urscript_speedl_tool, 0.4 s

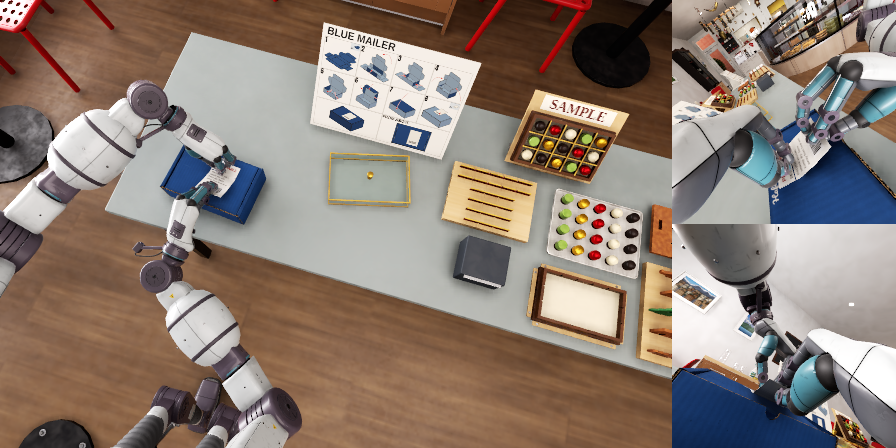R -318 1027 406, 38 44 81, 25 -89 37, 0, tips 21 44 153, 29 61 154, 6 68 154. L -295 1042 479, 10 99 -6, -93 12 36, 0, tips 22 -53 151, 33 -63 154, 6 -60 152. Base. Camera 1936, 2 96 29, 100 -2 0

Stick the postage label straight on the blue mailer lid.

speedl(in_tool([-0.004, -0.017, -0.046, 0.00, 0.00, 0.00]), a=5) # right
rq_move(201) # right
set_thumb([0.000, -0.036, 0.003]) # right
set_index([0.001, 0.033, -0.004]) # right
set_middle([0.000, 0.022, 0.002]) # right
speedl(in_tool([0.000, 0.000, 0.000, 0.00, 0.00, 0.00]), a=5) # left
rq_move(255) # left
set_thumb([0.003, -0.003, 0.000]) # left
set_index([-0.002, 0.004, -0.001]) # left
set_middle([0.000, 0.000, 0.000]) # left
set_base([0.000, 0.000, 0.000])
